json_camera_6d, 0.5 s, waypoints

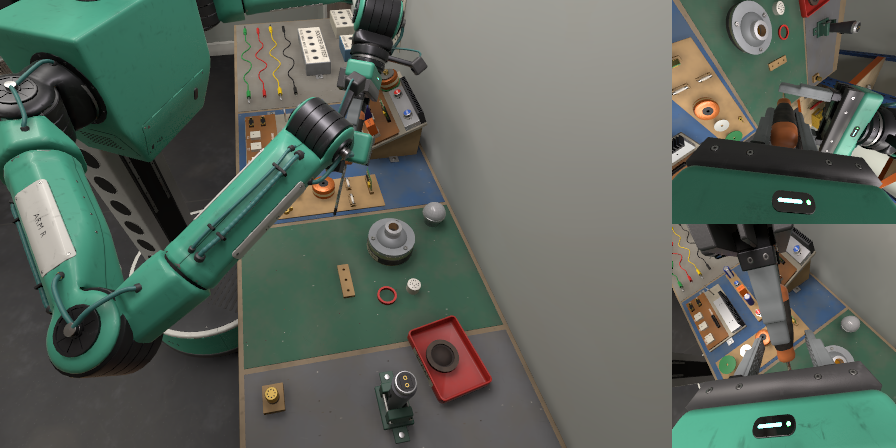R 24 -139 714, 22 -7 97, 95 26 -20, 60. L 30 -167 706, -21 96 21, -24 15 -96, 29. Base. Camera 1497, 0 -62 -78
{"right": {"position": [0.024, -0.139, 0.714], "rotation": [0.235, -0.964, -0.121, 0.947, 0.256, -0.197], "gripper": 0.060}, "left": {"position": [0.030, -0.167, 0.706], "rotation": [0.948, 0.251, -0.197, -0.240, 0.153, -0.959], "gripper": 0.029}, "base": [0.000, 0.000, 0.000]}

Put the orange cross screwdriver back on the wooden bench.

{"right": {"position": [0.023, -0.140, 0.713], "rotation": [0.242, -0.962, -0.126, 0.945, 0.263, -0.193], "gripper": 0.000}, "left": {"position": [0.030, -0.167, 0.706], "rotation": [0.948, 0.251, -0.197, -0.240, 0.153, -0.959], "gripper": 0.000}, "base": [0.000, 0.000, 0.000]}
